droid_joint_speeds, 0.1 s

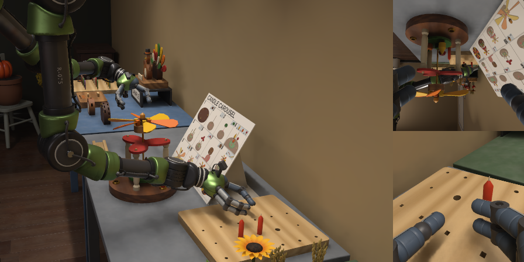R joints 15 -7 80 89 21 20, 492 -495 77, 18 -92 -35, -98 -19 0, 28, tips 0 -23 146, 12 22 147, -12 22 146. L joints 15 41 43 71 -83 151, 661 166 221, -33 -79 -51, 90 -43 9, 90, tips 0 54 145, 12 -53 146, -12 -53 146. Torso joints 705. Base. Camera -493 -1123 685, 73 61 -32, 65 -76 3

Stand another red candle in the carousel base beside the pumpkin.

[-0.10, 0.29, -0.33, 0.05, 0.76, 0.18, 0.77, 0.000, 0.000, 0.000, 0.000, 0.000, 0.000, 0.000, 0.000, 0.000, 0.00, 0.00, 0.01, 0.00, 0.00, 0.00, 0.28, 0.000, 0.000, 0.000, 0.000, 0.000, 0.000, 0.000, 0.000, 0.000, 0.000, 0.000, 0.000, 0.00]
